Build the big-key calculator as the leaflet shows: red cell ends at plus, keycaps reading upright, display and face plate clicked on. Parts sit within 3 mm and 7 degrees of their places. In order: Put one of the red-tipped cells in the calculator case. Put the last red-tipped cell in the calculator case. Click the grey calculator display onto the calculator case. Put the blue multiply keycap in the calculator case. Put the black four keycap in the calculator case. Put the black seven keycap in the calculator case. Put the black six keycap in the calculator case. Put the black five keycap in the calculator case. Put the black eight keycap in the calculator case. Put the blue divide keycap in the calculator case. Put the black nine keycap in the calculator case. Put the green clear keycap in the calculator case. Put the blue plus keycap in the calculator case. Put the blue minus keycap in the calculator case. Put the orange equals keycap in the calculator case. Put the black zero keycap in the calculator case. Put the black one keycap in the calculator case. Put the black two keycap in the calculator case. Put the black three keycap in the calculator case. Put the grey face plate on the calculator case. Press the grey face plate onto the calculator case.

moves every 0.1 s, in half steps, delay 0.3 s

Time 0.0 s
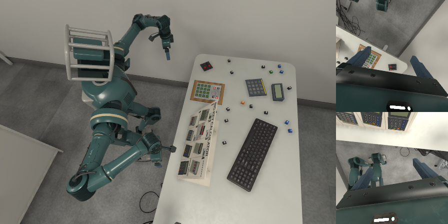C563 R462733305500600499507499400110e401673263 L474719469500600501492499600110e430697519

hold
B501501497
B503504488
B507508475
B510513462
B514517451
B517520441
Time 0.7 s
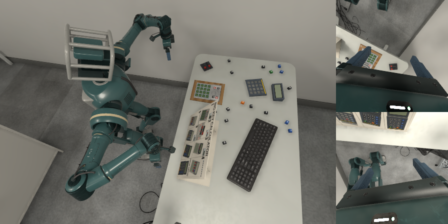C563 R460733304500600499503499400110e398673264 L478718468500600501496499600110e435697519

B519522433
B521523427
B522525422
B523526420
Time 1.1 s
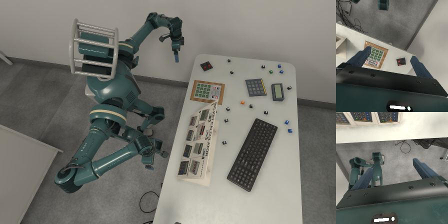C563 R452733302499600499487499401110e383673272 L495719460500600501512499599110e462697518

B523526420
B523525422
B521524426
B519522432
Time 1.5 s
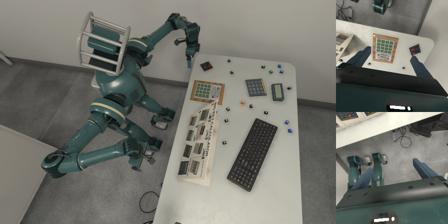C563 R438733301499600500465499406110e365673287 L517719445500600501534499594110e498697508

B517519441
B514516450
B511513462
B507509473
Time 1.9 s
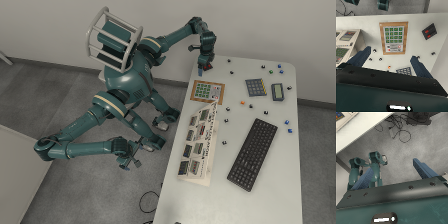C563 R427733302499600500447499415110e353673303 L533719427500600501552499585110e527697493

B503505486
hold
hold
hold
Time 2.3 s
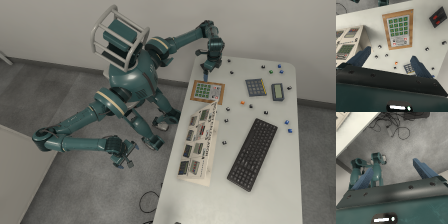C563 R423733303499600500440499420110e348673311 L539719419500600501560499580110e538697485

hold
R500502500 L500502500
R500512500e500512500 L500512500e500512500
R500528500e500528500 L500528500e500528500
R500540500e500540500 L500540500e500540500
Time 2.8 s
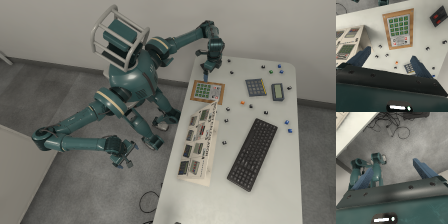C563 R422733303499600500440499420110e348673311 L539719419500600501559499580110e538697486

R500540500e500542500 L500540500e500542498
R500530500e500532500 L500530500e500532498
hold
hold
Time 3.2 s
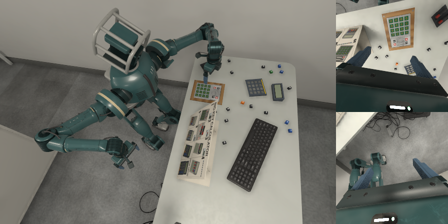C563 R422739303499600500440499420110e348680311 L539725419500600501560499580110e538704486

hold
hold
hold
L499496522500488500460
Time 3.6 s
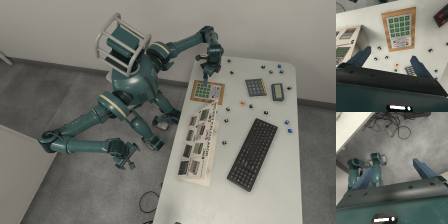C563 R422742303499600500440499420110e348682311 L539727419500600500560499580110e538705485

L499492546500474500460e477490545
L499500581500462500460e452488586
L499514607500454500467
L499528623500452500500
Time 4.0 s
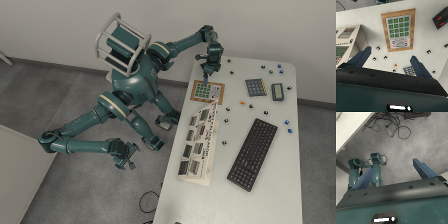C563 R422742303499600500440499420110e348682311 L539727423500600501552499585100e536705490

L498536627500452502500
L498544627500454500500
L499550625502456500500
L497558621502456500500
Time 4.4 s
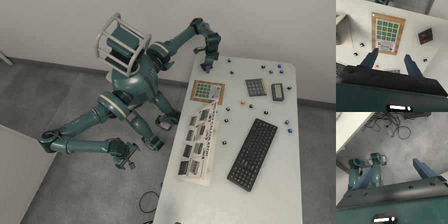C563 R422742303499600500440499420110e348682311 L539732447500600500521500598067e519707513

L498568615500456500500e380510554
L500582605500458500500e389508539
L500594593500462500500e407502526
Re500498498 L499602573502468500500e431498515
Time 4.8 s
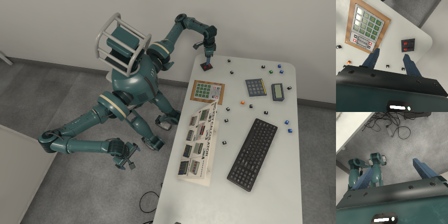C563 R422742303499600500440499420110e348682311 L538744472500600500489500599067e493710528

L498604550502474500500e456498509
L498590528500484500500e479498505
L498566514500492498500e493502503
L499534504
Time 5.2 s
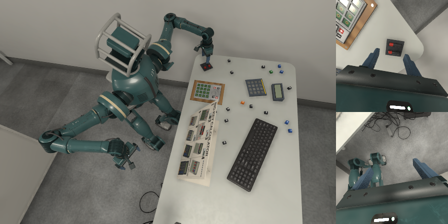C563 R422742303499600500440499420110e348683311 L538765488499600500465499594067e478710532

hold
L500500498500500500500
hold
L500504500
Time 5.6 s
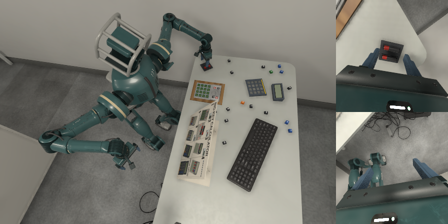C563 R422742303499600500440499420110e348683311 L538774490500600500462500593067e477710532

L500518500
L500534498
L500536498
L500530498
L500520500
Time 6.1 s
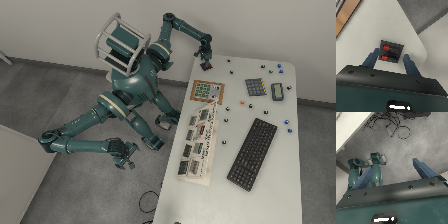C563 R422742303499600500440499420110e348683311 L538776490500600500462500592067e478710532

L500512500500500500480
L500506500
hold
hold
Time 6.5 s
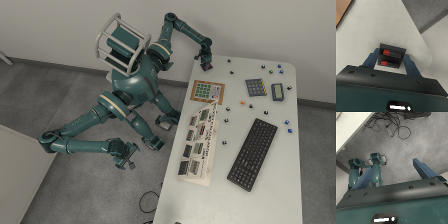C563 R422742303499600500440499420110e348683311 L538782490500600500462500593066e480709532

L500498500
L500484498500506500500
L501468494500516500496
L502466486500540500500e502504500
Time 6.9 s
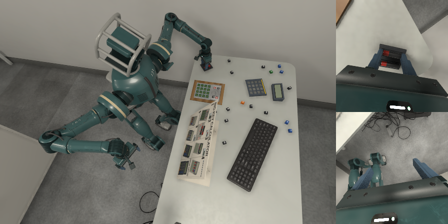C563 R422742303499600500440499420110e348683311 L538782489500600500462499593050e480709532

L506472475500566500500e514506498
L508478461500584500500e529504496
L509482453500590500500e537500494
L510486449500592500500e546502491
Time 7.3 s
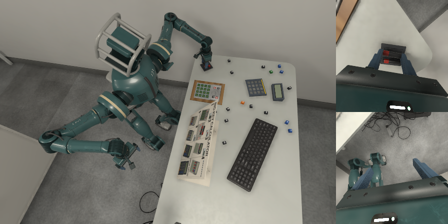C563 R422742303499600500440499420110e348683311 L538777488500600500481500598049e481710532

L512488447498592500500
L513490445498592500500
L511492443500592500500
L511494441500592500500
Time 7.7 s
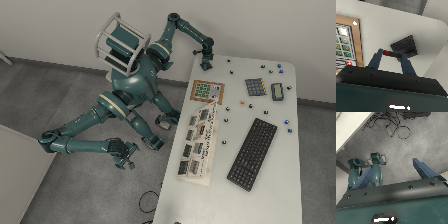C563 R422742303499600500440499420110e348683311 L540773478500600500545500589049e489710530

L513494441500592498500
L513496441498592498500
L511498441498592500500
L511498441500592500500
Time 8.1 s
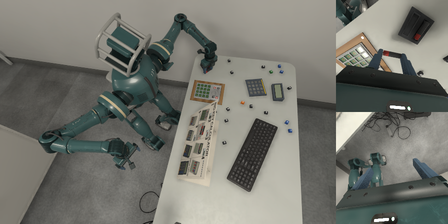C563 R422742303499600500440499420110e348683311 L543771466499600500591500542049e501709525

L513498441500592500500
L513500441500592498500
L511500443498592500500
L511500445498592500500
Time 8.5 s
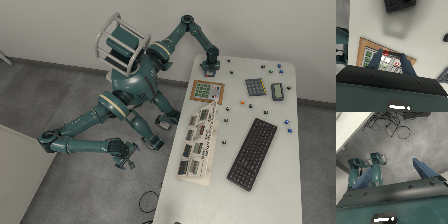C563 R422742303499600500440499420110e348683311 L545771453500600500597500477049e513710518

L513502445500592500500
Re500500500 L512506447500592498500e543498456
L512506449498592498500
L509506455498588498500
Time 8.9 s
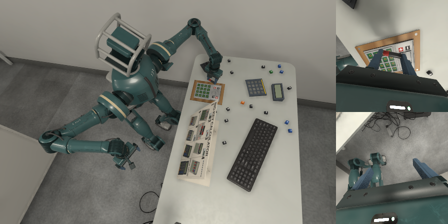C563 R422742303499600500440499420110e348683311 L548771441499600500562500422049e522711510

L506512464500580500500
L506512475500562500500
L504512486498544500500
L501508494498522500500
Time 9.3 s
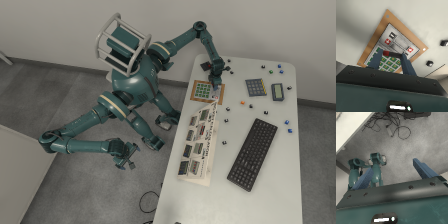C563 R422742303499600500440499420110e348683311 L550772431500600500502500400049e529711502

L498504500500508500500
L500500500
hold
L500502500
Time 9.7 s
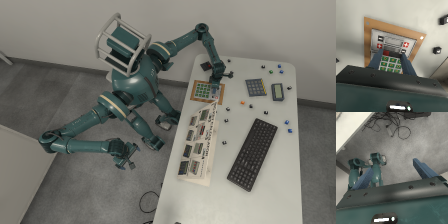C563 R422742303499600500440499420110e348683311 L550775429500600500476500403049e530712500

L500512500502500500500
L500524500502502498500
L502528500502502498500
L502524500
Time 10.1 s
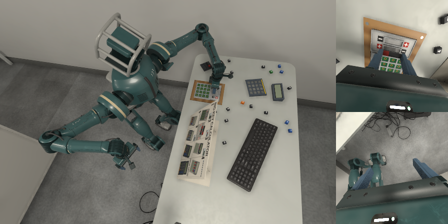C563 R422742303499600500440499420110e348683311 L550775429500600501475501403049e531712500

L500518500
L500510500500500500514
L500504500500500500509
hold
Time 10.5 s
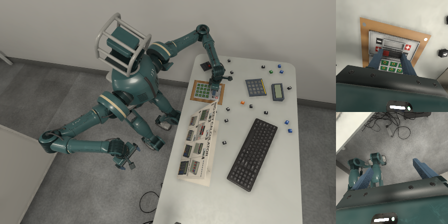C563 R422742303499600500440499420110e348683311 L551781429500600502474502403049e531713499

hold
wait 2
L500484500
L499466506500498500508
L498456538500486500500
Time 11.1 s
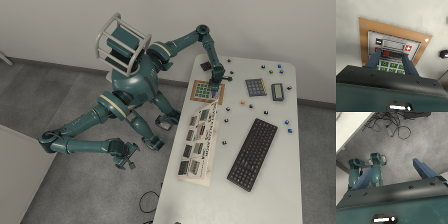C563 R422742303499600500440499420110e348683311 L551781429500600502474502403058e531713499

L496458574500474500500
L492470604500468500500
L492480618500466500500
L491490624500466502500
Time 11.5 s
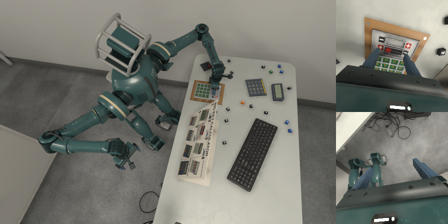C563 R422742303499600500440499420110e348683311 L550774434500600502481502402066e526711506

L492494626500468502500e400496569
L492498626500468500500e400500557
L492500626500468500500e401500547
L492506618500468500500e412500535
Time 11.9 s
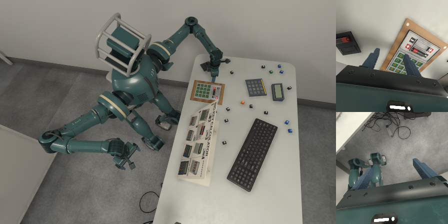C563 R422742303499600500440499420110e348683311 L549771458500600501505501400066e506710522

L493512606500470500500e425500525
L494518580502474500500e449500514
L496518552502482500500
L498514524502490500500
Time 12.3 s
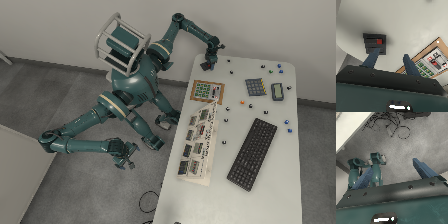C563 R422742303499600500440499420110e348683311 L547771484499600500528500404066e487710530

L501506508
hold
hold
L498516498
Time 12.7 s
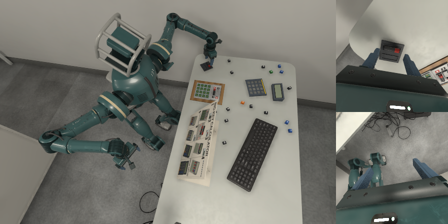C563 R422742303499600500440499420110e348683311 L546774493499600501538501408066e484710531

L498532498
L498536498
L498528498
L498520500
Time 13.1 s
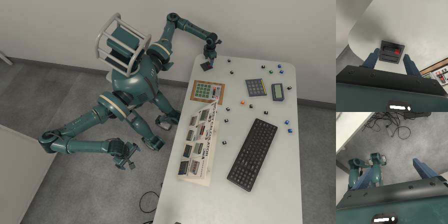C563 R422742303499600500440499420110e348683311 L546777493499600501538501408066e484709531

L500512500500502500480
hold
hold
hold
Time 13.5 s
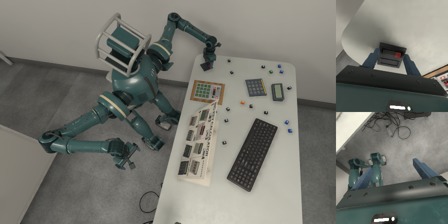C563 R422742303499600500440499420110e348683311 L546782493499600501538501407065e485709531

L500500500
hold
L500496500498500500496
L501480496
L502464486500504498500
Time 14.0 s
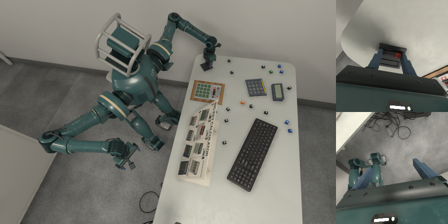C563 R422742303499600500440499420110e348683311 L546782493499600501537501407049e485709531

L507458455502516500500e525506496
L513462419500526500500e553510486
L519470392500532500500
L519480381500532500500
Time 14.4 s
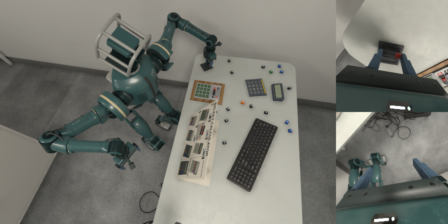C563 R422742303499600500440499420110e348683311 L547776489500600501533501406049e486709531

L520488376500532502500
L520494376500530500500
L520496374500530500500
L520500376498530500500
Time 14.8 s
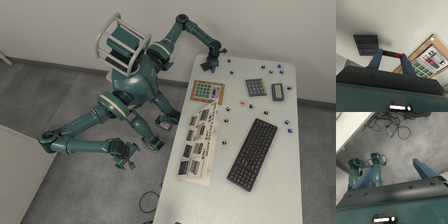C563 R422742303499600500440499420110e348683311 L550771465500600501511501401049e505710523

L518504383498530500500
L516510395498528500500
L512516421500524500500e552500437
L508520449500518498500
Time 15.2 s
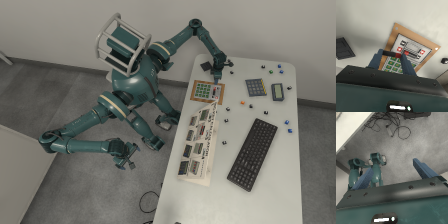C563 R422742303499600500440499420110e348683311 L554771439500600501489501401049e525711507

L506512477498510498500
hold
L500500500
hold
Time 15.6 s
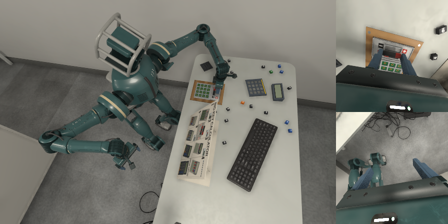C563 R422742303499600500440499420110e348683311 L556775427500600501476501403049e532711497

L500502500
L500512502
L500524502
L500528502
L500524500498500502500
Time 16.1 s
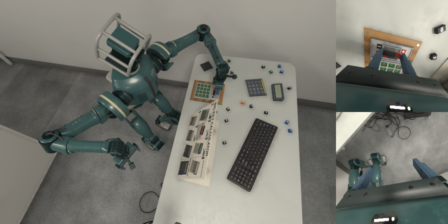C563 R422742303499600500440499420110e348683311 L556775427500600500476501403049e532711497

L500516500
L500510500500500500515
L500506500500500500509
L500502500500500500500
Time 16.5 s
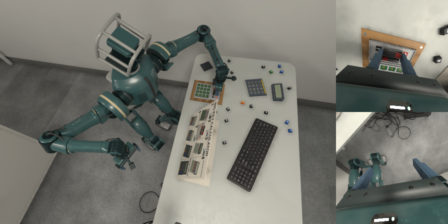C563 R422742303499600500440499420110e348683311 L556780427499600500476500403049e532713497

hold
hold
hold
L500480500
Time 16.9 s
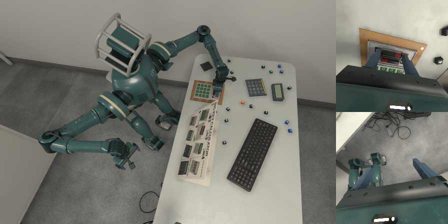C563 R422742303499600500440499420110e348683311 L556781427500600500476500403058e532713497

L501460506500494500518
L509444536501470496500
L517442572499444494500
L524450603499430492500
L530464620501426492500
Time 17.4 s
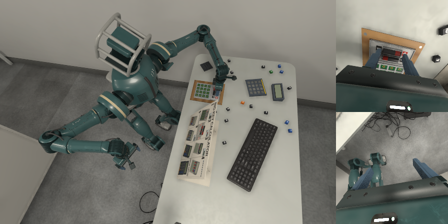C563 R422742303499600500440499420110e348683311 L557776428500600500479500402063e531711500

L532476631503426492500
L532484633505428493500
L530488634507428493500
L530492634507428493500e450504535
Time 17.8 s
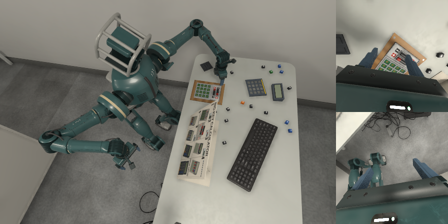C563 R422742303499600500440499420110e348683311 L562766450506600501529499404076e517710515

L529496636507428493500e455506529
Re500494502 L528500634507428495500e465506519
L525504627509426495500e478502513
L522510615509428497500
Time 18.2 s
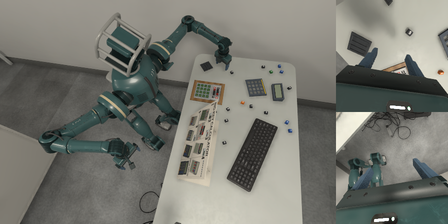C563 R422742303499600500440499420110e348683311 L568764478508599509573500432076e506710523

L515518585508442499500
L510520550506460499500
L505514521504480499500
hold
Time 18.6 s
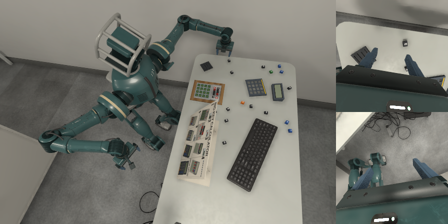C563 R422742303499600500440499420110e348682311 L573765504504598517597500478076e503710524

hold
hold
L500500500500500500500
hold
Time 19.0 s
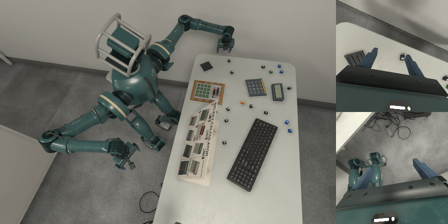C563 R422742303499600500440499420110e348682311 L574768508502598520600500491076e503710524

B498502496
B496506488
B493511477
B490516468
B487520460
B484524452
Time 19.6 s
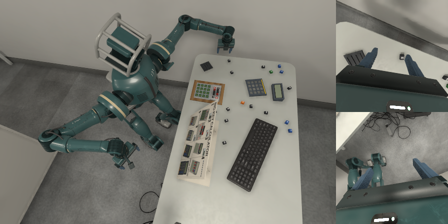C563 R420742305499600500438499422110e345682316 L576768507502598520599500489076e507710524

B482528444
B481532438
B480534433
B478537427
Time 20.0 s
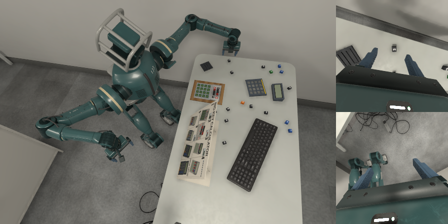C563 R407742316499600500429499430110e333682339 L587768497505598519597500476076e522710523

B477539423
B476540420
B476541420
L500500498 B476541418
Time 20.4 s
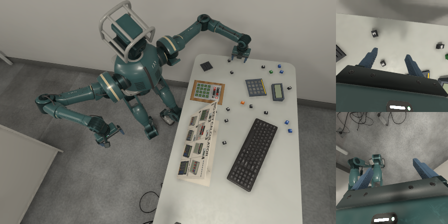C563 R389742338499600500416500446110e322682377 L602768479508598518590500457076e544710517

B476541419
B477540421
B477539424
B478536428
